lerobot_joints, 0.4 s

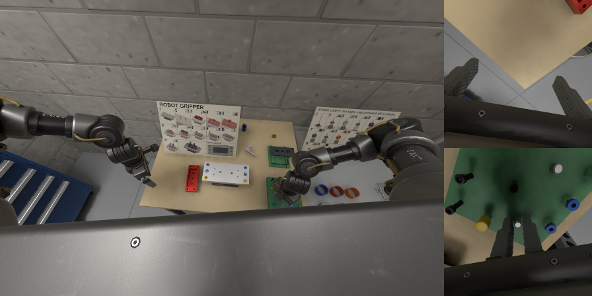R joints 61 43 -122 119 -49 -42 30, 273 -286 45, 0 0 -100, -81 -59 0, 15. L joints 86 44 -126 120 -57 -20 -84, 384 306 152, 0 0 -100, -90 -43 0, 110. Torso joints 914. Base. Camera 117 -4 794, 51 -3 -86, -6 -100 0
{"right_j1.pos": 61.5, "right_j2.pos": 43.2, "right_j3.pos": -122.5, "right_j4.pos": 119.0, "right_j5.pos": -49.1, "right_j6.pos": -41.8, "right_j7.pos": 29.8, "right_grip.pos": 13, "left_j1.pos": 86.5, "left_j2.pos": 43.6, "left_j3.pos": -125.7, "left_j4.pos": 119.7, "left_j5.pos": -57.0, "left_j6.pos": -20.1, "left_j7.pos": -83.8, "left_grip.pos": 100, "t1.pos": 914.0, "forward.pos": 0.0, "left.pos": 0.0, "turn_left.pos": 0.0}

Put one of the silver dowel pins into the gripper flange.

{"right_j1.pos": 62.0, "right_j2.pos": 43.3, "right_j3.pos": -122.5, "right_j4.pos": 119.8, "right_j5.pos": -49.8, "right_j6.pos": -41.8, "right_j7.pos": 30.6, "right_grip.pos": 0, "left_j1.pos": 86.5, "left_j2.pos": 43.6, "left_j3.pos": -125.7, "left_j4.pos": 119.7, "left_j5.pos": -57.0, "left_j6.pos": -20.1, "left_j7.pos": -83.8, "left_grip.pos": 100, "t1.pos": 914.1, "forward.pos": 0.0, "left.pos": 0.0, "turn_left.pos": 0.0}
